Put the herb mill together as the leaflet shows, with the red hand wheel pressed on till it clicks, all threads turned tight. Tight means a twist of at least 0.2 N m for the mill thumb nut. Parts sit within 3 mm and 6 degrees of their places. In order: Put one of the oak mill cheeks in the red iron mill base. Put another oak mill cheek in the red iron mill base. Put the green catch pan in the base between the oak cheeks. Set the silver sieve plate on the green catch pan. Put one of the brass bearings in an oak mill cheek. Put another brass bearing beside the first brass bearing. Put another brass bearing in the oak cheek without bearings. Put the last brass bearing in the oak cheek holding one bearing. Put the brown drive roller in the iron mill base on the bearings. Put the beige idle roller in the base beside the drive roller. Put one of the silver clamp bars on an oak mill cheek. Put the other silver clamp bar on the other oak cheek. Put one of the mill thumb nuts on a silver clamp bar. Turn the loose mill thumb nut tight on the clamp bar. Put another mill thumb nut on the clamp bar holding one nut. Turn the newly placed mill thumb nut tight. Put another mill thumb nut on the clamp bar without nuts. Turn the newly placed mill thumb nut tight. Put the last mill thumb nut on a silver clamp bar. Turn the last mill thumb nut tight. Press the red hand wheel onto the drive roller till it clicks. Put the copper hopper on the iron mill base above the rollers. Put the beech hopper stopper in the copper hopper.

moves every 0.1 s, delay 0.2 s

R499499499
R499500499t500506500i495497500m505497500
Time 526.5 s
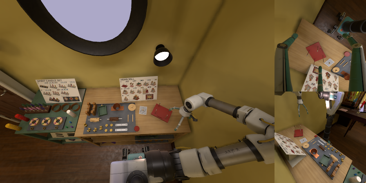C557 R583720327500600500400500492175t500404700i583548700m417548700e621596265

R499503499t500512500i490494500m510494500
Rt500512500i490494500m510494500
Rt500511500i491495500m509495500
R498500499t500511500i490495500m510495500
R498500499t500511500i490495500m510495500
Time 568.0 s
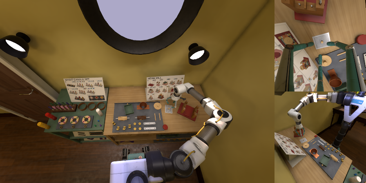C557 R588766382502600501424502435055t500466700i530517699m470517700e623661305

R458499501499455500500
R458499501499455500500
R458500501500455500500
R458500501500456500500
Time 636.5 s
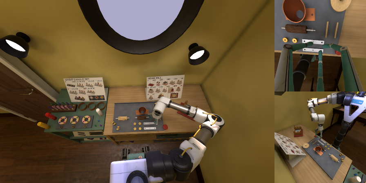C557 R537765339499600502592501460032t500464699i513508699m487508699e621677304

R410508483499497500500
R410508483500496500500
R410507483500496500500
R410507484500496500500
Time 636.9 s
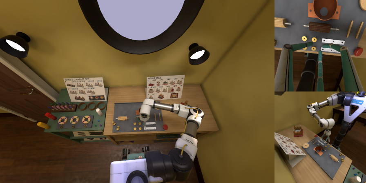C557 R510768334499600501593501463032t500464699i513508699m487508699e600687320

R411507484500497500500
R414508484500497500500
R419507484
R427506485500498500500
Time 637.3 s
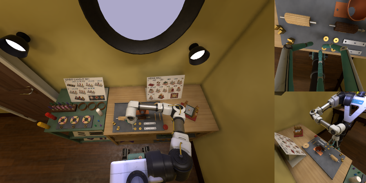C557 R483771329500600500594500467032t500464699i513508699m487508699e575695331

R436506487
R447508490
R459512492
R473515494
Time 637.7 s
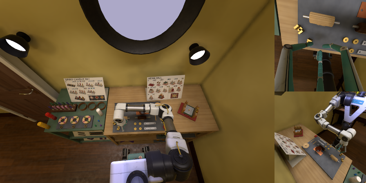C557 R462773325501600500595499469032t500464699i513508699m487508699e552699333

R485516496
R494512498
hold
hold
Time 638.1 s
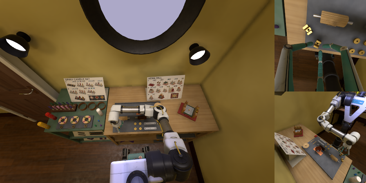C557 R454778324500600500595500469032t500464699i513508699m487508699e542701332

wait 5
R499500499
hold
hold
R499507499500499500500
R500514498
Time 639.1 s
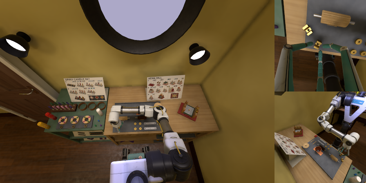C557 R453779324500600500595500469032t500464699i513508699m487508699e542702332

R500520498
R500521498
R500519499
R500515499
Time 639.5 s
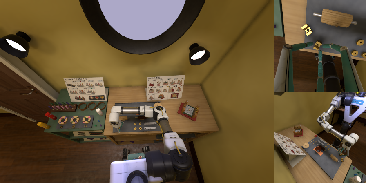C557 R453782324500600500595500470032t500464699i513508699m487508699e542703331

R499510499
hold
hold
hold
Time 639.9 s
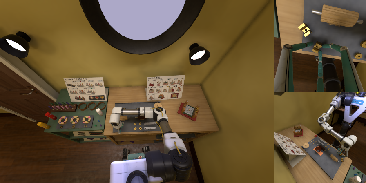C557 R453788324500600500595500470032t500464699i513508699m487508699e542705330

hold
Rt500512500i492495500m508495500
hold
hold
Rt500506500i497498500m503498500
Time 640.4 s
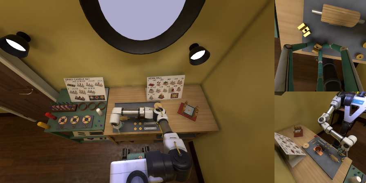C557 R453788324500600500595500470028t500466699i512507699m488507699e542705329

Rt500508500i496497500m503496501
Rt500511499i495496499m504495500
Rt500512498i494494498m505493499
Rt500513497i494493497m505492498
Rt500514495i494491496m505491496
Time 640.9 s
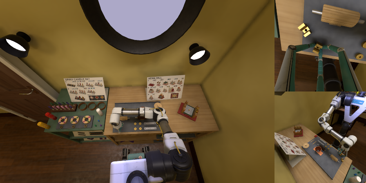C557 R453788324500600500595500470015t500474701i506505701m494505701e542705330

Ri493490495m505490495
hold
hold
hold
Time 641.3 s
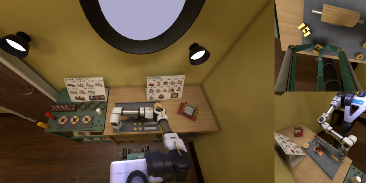C557 R453788324500600500595500470014t500475700i505505700m494504700e542705330

R500490499t500502500i501498500m501498500
R502482500t500503500i502497500m502497500
R510473503t500505500i502496500
R522470506t500508499i501494499m504495499
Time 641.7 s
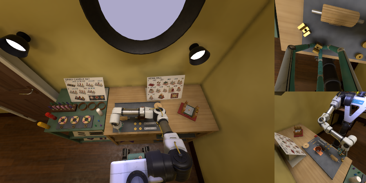C557 R454788324500600500595500470015t500473700i506505700m493505700e542705329

R541473513t500510498i499494499m503494498
R558479518500501500500t500513496i497494498m503493497
R571485522500502500500
R577488525
